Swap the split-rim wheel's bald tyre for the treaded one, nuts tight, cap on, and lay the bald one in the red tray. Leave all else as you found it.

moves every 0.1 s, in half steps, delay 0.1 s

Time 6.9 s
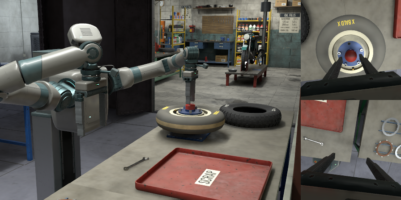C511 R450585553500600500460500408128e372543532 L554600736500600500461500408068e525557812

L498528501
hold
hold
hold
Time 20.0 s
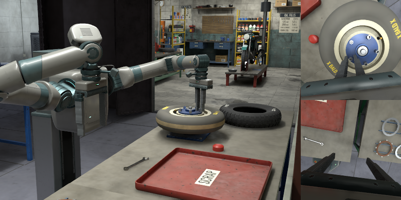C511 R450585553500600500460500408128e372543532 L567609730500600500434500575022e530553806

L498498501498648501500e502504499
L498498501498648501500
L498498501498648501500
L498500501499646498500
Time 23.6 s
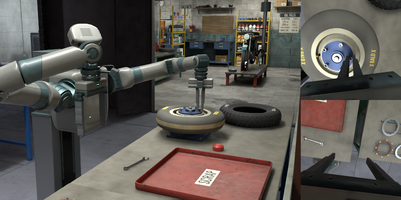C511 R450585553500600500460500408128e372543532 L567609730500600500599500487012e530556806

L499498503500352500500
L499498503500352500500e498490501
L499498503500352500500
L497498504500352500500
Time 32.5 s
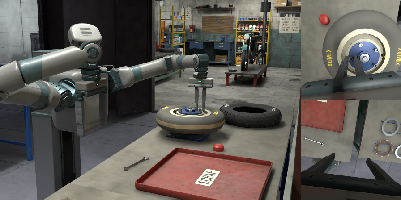C511 R450585553500600500460500408128e372543532 L567608730500600500407500536022e529552806

L498498501500644500500
L498498501500646500500
L498498501500648500500
L498498501500648500500e502504499
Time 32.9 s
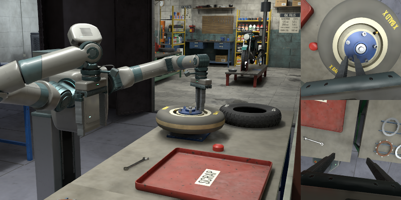C511 R450585553500600500460500408128e372543531 L567609730500600500450500587022e530553806

L498500501500648500500
L498498501500648500500
L498498501500648500500
L498498501500646500500
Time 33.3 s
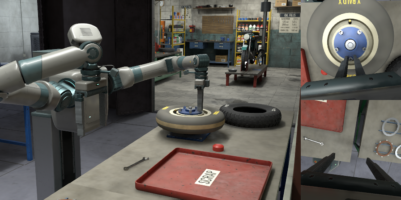C511 R450585553500600500460500408128e372543532 L567609730500600500537500593022e530554806

L498498501500646500500e502506499
L498500501500646500500
L498498501500648500500
L498498501500648500500
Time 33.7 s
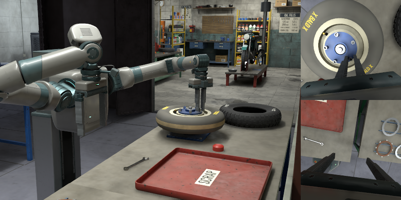C511 R450585553500600500460500408128e372543532 L567609730500600500593500538022e530555806

L498498501500648500500e502504499
L498498501500646500500
L498498501500646500500
L498500501500646500500
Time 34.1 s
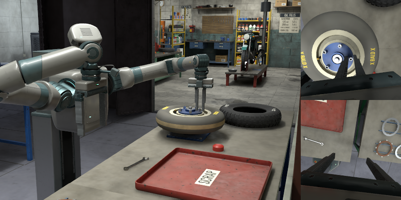C511 R450585553500600500460500408128e372543532 L567608730500600500592500460022e530556806

L499500503500648500500e502506499
L499498503500648500500
L499498503500648500500
L498498501500646500500
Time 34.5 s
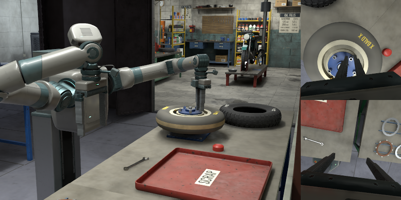C511 R450585553500600500460500408128e372543532 L567608730500600500535500406022e531557806

L498498501500646500500e503502496
L498498501500640500500
L498498501500604500500
L498498501500562500478
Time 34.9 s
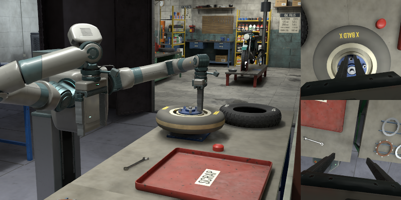C511 R450585553500600500460500408128e372543532 L567609730500600500459500409022e531558806

hold
L499500503502504499500
L499500503502462499500
L499498503500418500500
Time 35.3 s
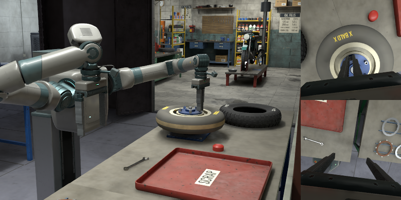C511 R450585553500600500460500408128e372543532 L567608730500600500444500417012e531559805

L499498503500382500500
L499498503500366500500e501494497
L499498503500360500500
L499498503500358500500
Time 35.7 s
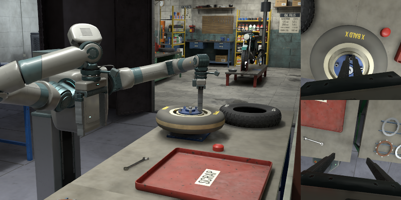C511 R450585553500600500460500408128e372543532 L567608730500600500501500400012e531558805

L499498503500358500500e498490501
L499498503500358500500
L499498503500358500500
L499496503500358500500
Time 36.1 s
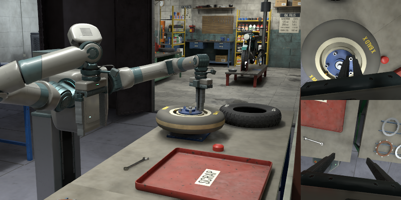C511 R450585553500600500460500408128e372543532 L567608730500600500570500429012e531557806

L499496503500358500500e499488498
L499496503500358500500
L499496503500358500500
L499496503500358500500
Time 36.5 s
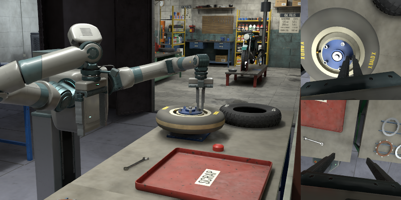C511 R450585553500600500460500408128e372543532 L567608730500600500599500489012e530556806

L499496503500358500500
L499496503500358500500e499488498
L499496503500358500500
L499496503500358500500
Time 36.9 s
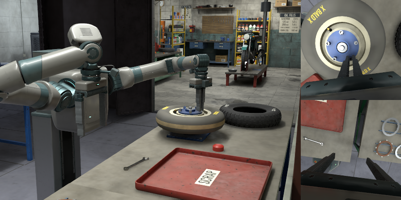C511 R450585553500600500460500408128e372543532 L567608730500600500573500569012e530555806

L499496503500358500500
L499496503500364500500
L498496501500400500500
L498496501500442500500
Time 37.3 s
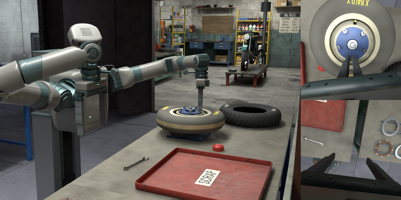C511 R450585553500600500460500408128e372543532 L567608730500600500506500600012e530554806

hold
hold
hold
hold
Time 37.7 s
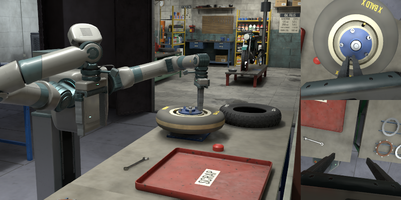C511 R450585553500600500460500408128e372543532 L567608730500600500489500599012e530554806

L498482501500508500500
L495464498500516500500e501480493
L479450481500528500500
L459450458500536500500
L435462430500544500500
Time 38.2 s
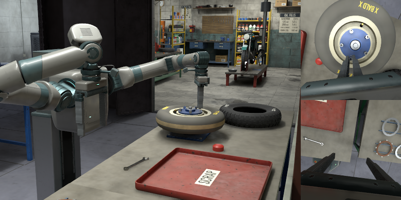C511 R450585553500600500460500408128e372543532 L567605730500600500494500600012e530552805

L418478409500546500500
L407490397500548500500
L403496392500548500500e539474426
L400498392498548501500e540472415
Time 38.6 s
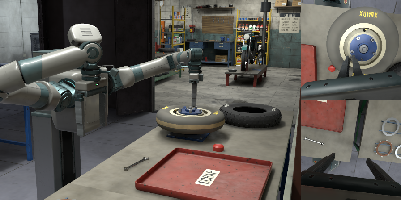C511 R450585553500600500460500408128e372543532 L555599717500600500520500598012e534548798

L398500392498548501500e538468407
L397500391498548501500
L400502392498548501500
L403514392498546501500
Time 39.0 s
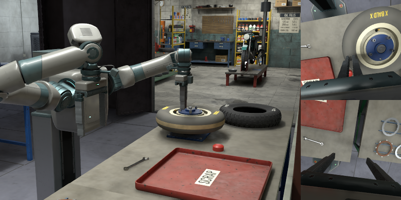C511 R450585553500600500460500408128e372543532 L540599700501600500545499589012e540543784

L405530398499546503500
L416560410499548503500
L430588428499548503500e531536401
L452614450498548501500
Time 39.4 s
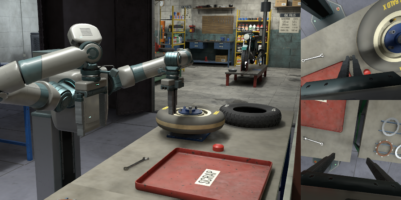C511 R450585552500600500460500408128e372543532 L525603683500600501566499575012e546541765

L470630472498548501500
L485638488498548501500
L494636496497546499500
L496618500497540499500
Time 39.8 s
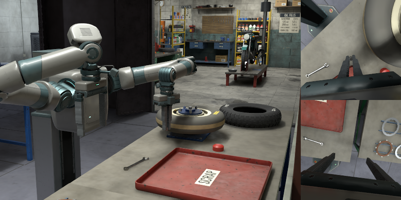C511 R450585552500600500460500408128e372543532 L519623676500600501583500555012e550552755

L496596502499532498500
L499570503e504544494
L499550503500510500500
L499530503
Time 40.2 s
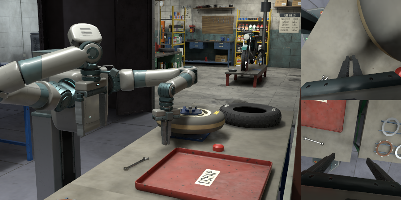C511 R450585552500600500460500408128e372543532 L519640676500600500592500538012e552564754

hold
hold
hold
L499500503500500500510
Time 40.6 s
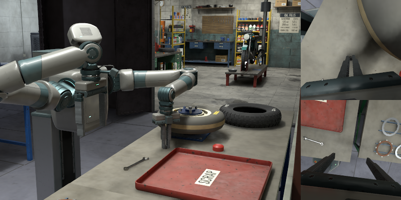C511 R450585552500600500460500408128e372543531 L519643676500600500593500537012e552566754

hold
hold
hold
L498494501
L498476501500506500500
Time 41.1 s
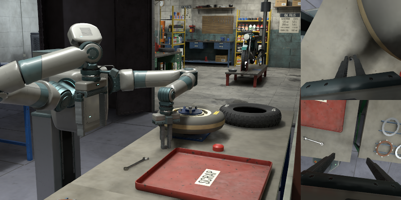C511 R450585552500600500460500408128e372543531 L519644676500600500593500537022e552566754

L501450502500514500500
L501416502500526500500
L499388503500534500500
L499368503500540500500e489416510
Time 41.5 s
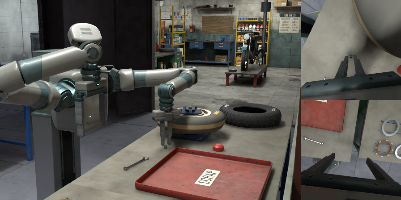C511 R450585552500600500460500408128e372543531 L519638676500600500595500531022e551562754

L498360505500542500500
L505360518500542500500
L512366537500544500500
L523386567500544500500
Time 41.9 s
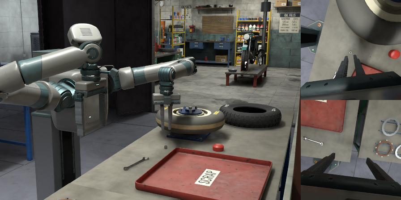C511 R450585552500600500460500408128e372543532 L519617677500600500600500509022e549549756

L535412595500544500500
L543442615500542500500e467502625
L549466628500542500500e460518637
L550484634503544501500e455528637
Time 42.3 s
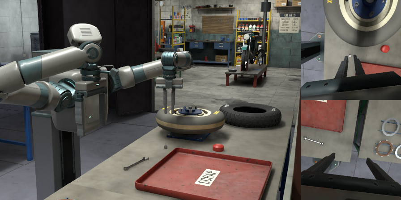C511 R450585552500600500460500408128e372543532 L524601689500600499599500485022e545544771

L551494636502544499500
L552498637502544499500
L553500639502542499500
L552500637502542499500
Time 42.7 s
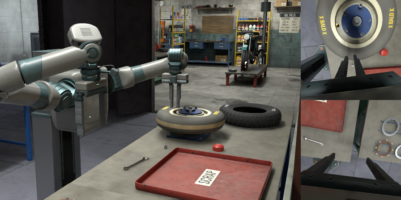C511 R450585553500600500460500408128e372543532 L532599709500600499593500462022e538550793

L550500638502544499500
L549500637502544499500
L549502632502544499500e425530590
L542512613502544499500
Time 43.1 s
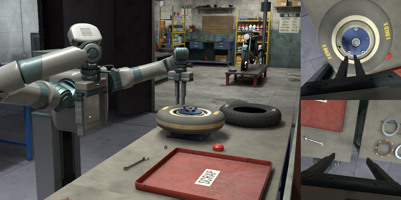C511 R450585553500600500460500408128e372543532 L541599731500600499581500442022e526557811

L533526591502542499500
L520536557502538499500
L510542529502530499500
L503540510
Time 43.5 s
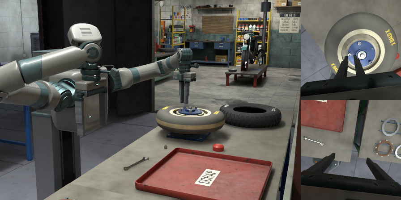C511 R450585553500600500460500408128e372543532 L546602745500600499568499426022e516561822

L499536503
L498524501500504500500
hold
L498504501
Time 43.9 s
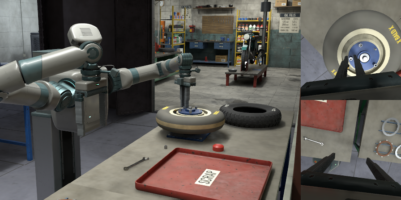C511 R450585553500600500460500408128e372543532 L547608748500600500560500420022e515563823

hold
hold
hold
L498498501500498500478
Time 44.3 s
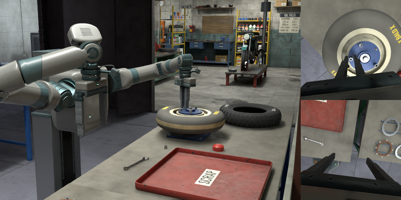C511 R450585553500600500460500408128e372543532 L547609748500600500559500419022e515563823

L500498500500492500500
L498498501500456500500
L498498501500414500500
L498498501500380500500
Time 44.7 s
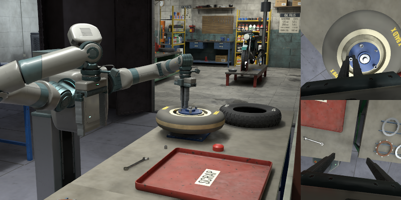C511 R450585553500600500460500408128e372543532 L547609748500600500568500426012e515564823

L498498501500362500500e498492501
L500498500500358500500
L500498500500356500500
L500498500500356500500
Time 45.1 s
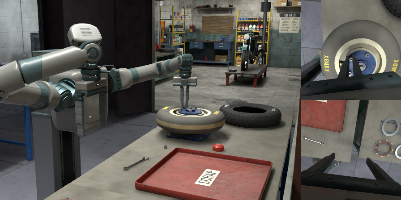C511 R450585553500600500460500408128e372543532 L547609748500600500600500490012e515563823

L500498500500354500500
L500498500500354500500
L500498500500356500500
L500498500500356500500e501490497
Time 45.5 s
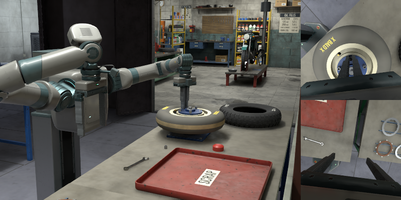C511 R450585553500600500460500408128e372543532 L547609748500600500577500564012e515563823

L500498500500356500500
L500498500500354500500
L500498500500354500500
L500498500500356500500
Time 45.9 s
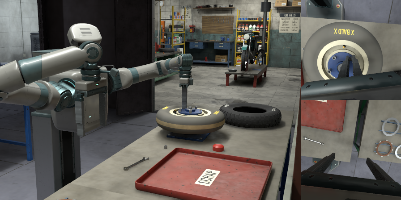C511 R450585553500600500460500408128e372543532 L547609747500600500509500600012e515562823

L500498500500356500500
L500498500500356500500
L501498502500354500500e500496500
L501498502500354500500
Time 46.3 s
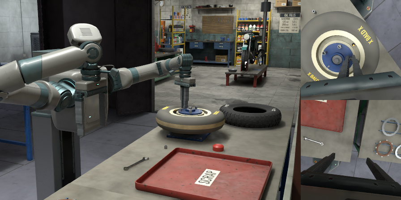C511 R450585553500600500460500408128e372543532 L547609747500600500436500577012e515562823

L501498502500362500500
L501498502500400500500
L501498502500442500500
hold
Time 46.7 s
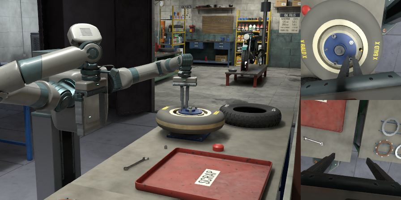C511 R450585553500600500460500408128e372543532 L547609747500600500402500519012e515561823

hold
hold
hold
L498498501
hold
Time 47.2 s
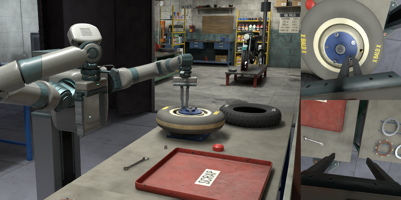C511 R450585553500600500460500408128e372543532 L547609747500600500401500513012e515561823

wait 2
L498498501500502500510
L499498503500510500500
L499498503500546500500
L498500501500588500500
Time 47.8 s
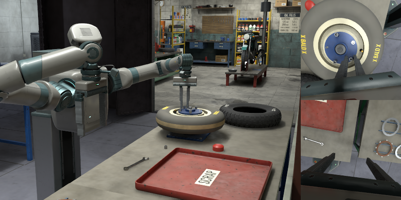C511 R450585553500600500460500408128e372543532 L547609747500600500401500514022e515561823

L498498501500622500500
L498498501500638500500
L498498501500644500500
L500498500499646498500e501496497
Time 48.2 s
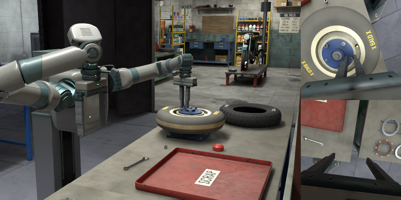C511 R450585553500600500460500408128e372543532 L547609748500600500429500571022e515562823

L498500501499648498500
L498500501500648500500
L498498501500648500500
L498498501500648500500
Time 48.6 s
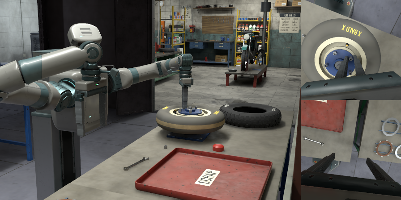C511 R450585553500600500460500408128e372543532 L547609748500600500502500600022e515562823

L498498501500646500500
L498500501500646500500
L498498501500646500500e502502499
L498498501500648500500
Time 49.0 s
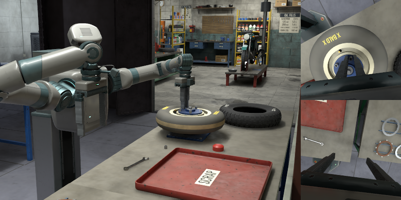C511 R450585553500600500460500408128e372543531 L547609748500600500573500568022e515563823

L498498501500648500500
L498498501500648500500
L498500501500646500500e503500496
L498498501500646500500
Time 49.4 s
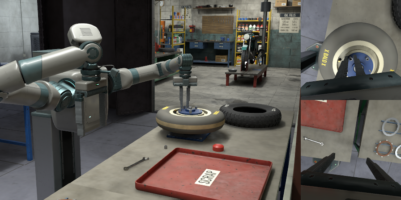C511 R450585553500600500460500408128e372543532 L547609747500600500600500495022e515564823

L498498501500646500500
L498498501500648500500
L498500501500648500500
L498500501500648500500e503500496
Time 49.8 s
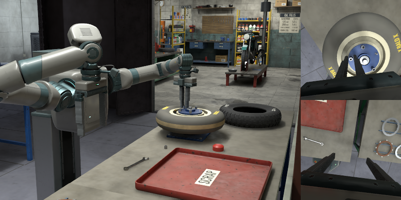C511 R450585553500600500460500408128e372543532 L547609747500600500566500425022e515564823

L498498501500646500500
L498498501500646500500
L498498501500646500500
L498498501500640500500
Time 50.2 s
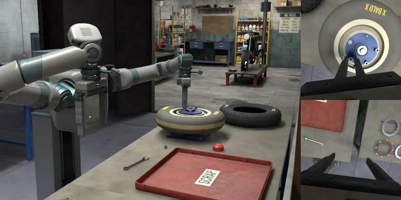C511 R450585553500600500460500408128e372543532 L547609747500600500492500400022e515564823

L500498500500604500500e502500499
L500498500500562500478
L500498500500528500500
L498498501500504500500
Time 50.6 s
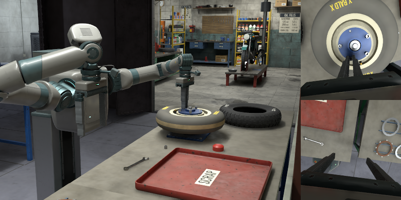C511 R450585553500600500460500408128e372543532 L547609747500600500442500419013e516565823

L498498501500460500500
L498498501499414498500
L498498501500378500500
L498498501500360500500
